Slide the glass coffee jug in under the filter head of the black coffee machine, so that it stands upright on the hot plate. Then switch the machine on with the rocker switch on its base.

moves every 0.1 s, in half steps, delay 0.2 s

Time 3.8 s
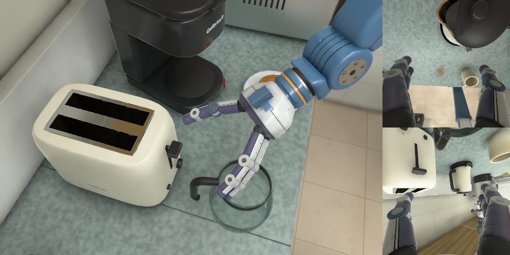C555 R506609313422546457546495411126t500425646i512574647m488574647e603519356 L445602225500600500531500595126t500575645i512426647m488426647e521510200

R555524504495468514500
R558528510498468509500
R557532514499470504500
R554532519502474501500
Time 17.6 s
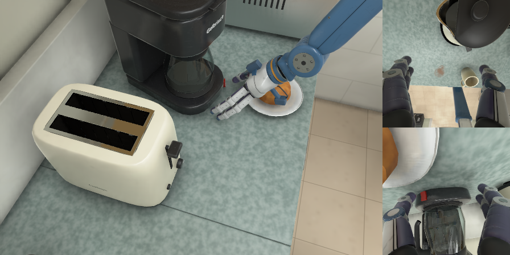C555 R520656382437576517460488409120t500430646i512568647m488568647e598539362 L445602225500600500531500595126t500575645i512426647m488426647e521510200

hold
hold
hold
R509490495
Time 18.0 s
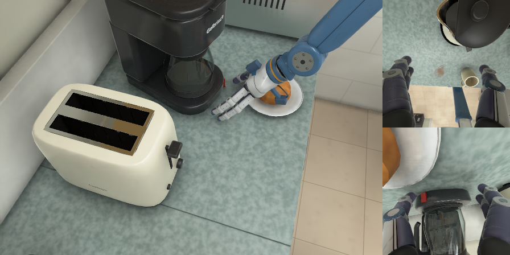C555 R520656382438577517460488409120t500430646i512568647m488568647e598539362 L445602225500600500531500595126t500575645i512426647m488426647e521510200

R508488493
hold
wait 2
R502500497
R492508497
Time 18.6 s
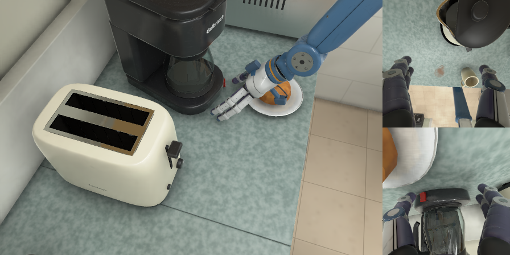C555 R519656381438577517460488409120t500430646i512568647m488568647e597539362 L445602225500600500531500595126t500575645i512426647m488426647e521510200

R489506494
R490502493
R494498495
R498494496
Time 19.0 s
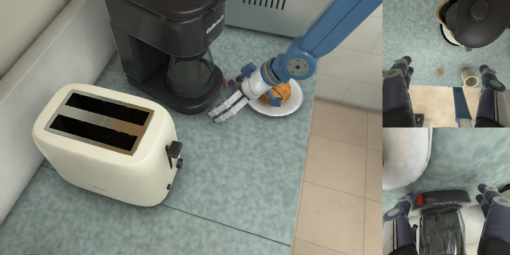C555 R516658381438577517460488409120t500430646i512568647m488568647e589540359 L445602225500600500531500595126t500575645i512426647m488426647e521510200

R500492497t500501500
R497492498
R496494499t500503501
R496492499
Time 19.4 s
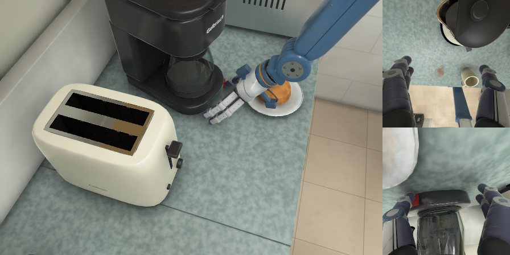C555 R514659381438577517460488409122t500429645i512568647m488568647e586540358 L445601225500600500531500595126t500575645i512426647m488426647e521510200

R496492499t500505502
R498492499
Rt500506502
Rt500507502
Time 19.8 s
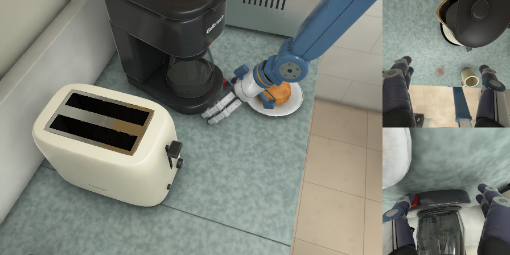C555 R513659381439577518458487410123t500428644i512568647m488568647e585540357 L445601225500600500531500595126t500575645i512426647m488426647e521510200

R502492497
R512486494t500508502
R521480489503494502500
R526470482504502508500
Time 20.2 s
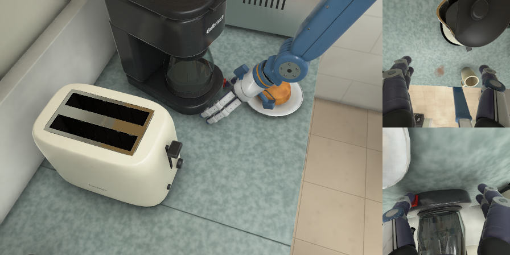C555 R514659381439577518458488410122t500429645i512568647m488568647e586539358 L445602225500600500531500595126t500575645i512426647m488426647e521510200

R530460475504512511500t500505502
R529452469505518516500t500500501
R526446467505522519500t500496499
R522440464505526519500
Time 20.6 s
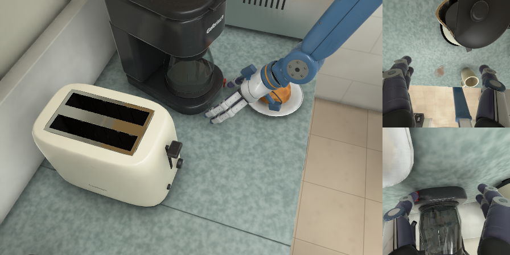C555 R517653377436573523454487412115t500436647i512568647m488568647e596537361 L445602225500600500531500595126t500575645i512426647m488426647e521510200

R518436466505526519500
R516434467505520516500t500498499
R516436469503514512500
R516444477501510508500
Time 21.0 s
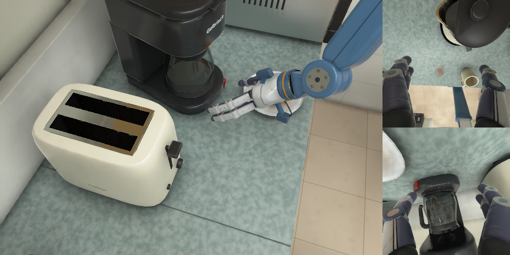C555 R519641369431562538441483421119t500432646i512568647m488568647e601533362 L445602225500600500531500595126t500575645i512426647m488426647e521510200

R514456485502506504500
R512470494
R511480499
R512486501
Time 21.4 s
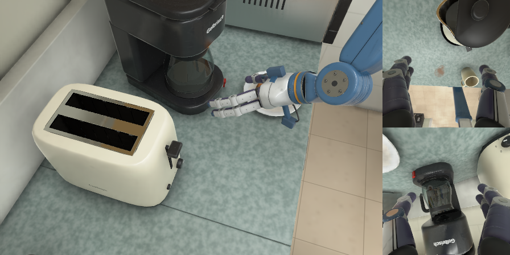C555 R520630363431558543437481425120t500431645i512568647m488568647e605530361 L445602225500600500531500595126t500575645i512426647m488426647e521510200

hold
hold
hold
hold
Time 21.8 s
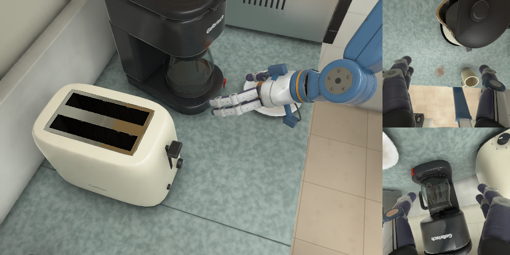C555 R520629363431558543437481425120t500431645i512568647m488568647e606530361 L445602225500600500531500595126t500575645i512426647m488426647e521510200

R512496507
hold
hold
R512494507
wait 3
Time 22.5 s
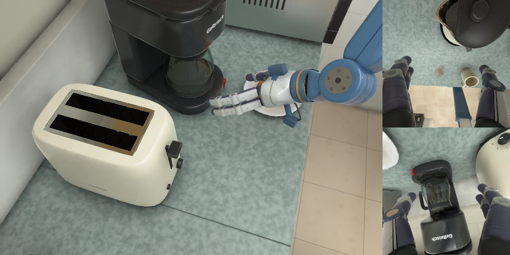C555 R520629363431558543437481425120t500431645i512568647m488568647e607530362 L445602225500600500531500595126t500575645i512426647m488426647e521510200

hold
hold
hold
hold
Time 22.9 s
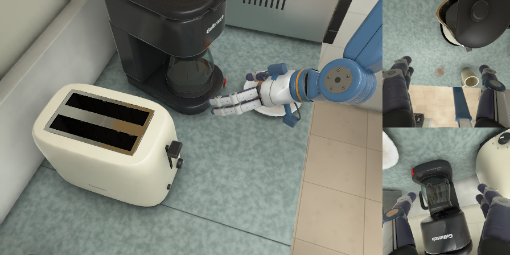C555 R520629363431558543437481425120t500431645i512568647m488568647e607530362 L445602225500600500531500595126t500575645i512426647m488426647e521510200

hold
hold
hold
hold
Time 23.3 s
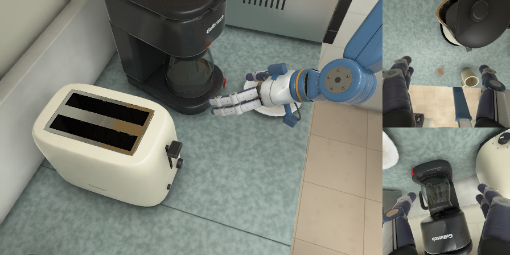C555 R520629363431558543437481425120t500431645i512568647m488568647e607530362 L445602225500600500531500595126t500575645i512426647m488426647e521510200

done
